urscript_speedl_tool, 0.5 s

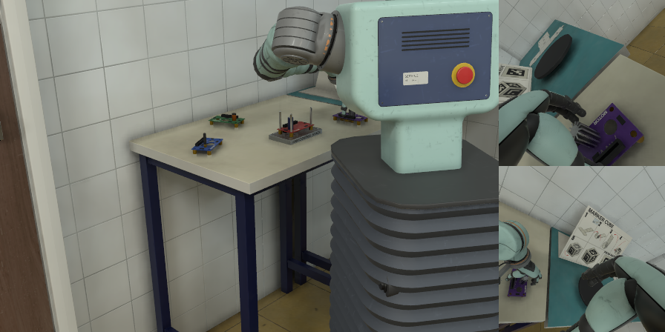R 389 220 1712, 0 100 0, -14 0 99, 81, tips 13 -10 103, 18 89 104, 3 90 105. L 298 527 1838, 0 100 0, -67 0 -74, 68, tips 12 1 105, 20 -79 105, 5 -80 105. Base. Camera 563, -1 36 93, 100 3 0

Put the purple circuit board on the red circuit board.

speedl(in_tool([0.000, 0.000, 0.000, 0.00, 0.00, 0.00]), a=5) # right
rq_move(0) # right
set_thumb([0.000, 0.000, 0.000]) # right
set_index([0.000, 0.000, 0.000]) # right
set_middle([0.000, 0.000, 0.000]) # right
speedl(in_tool([0.000, 0.001, 0.030, 0.00, 0.00, 0.00]), a=5) # left
rq_move(48) # left
set_thumb([0.000, -0.004, 0.000]) # left
set_index([0.000, 0.006, 0.000]) # left
set_middle([-0.001, 0.007, 0.000]) # left
set_base([0.000, 0.000, 0.000])
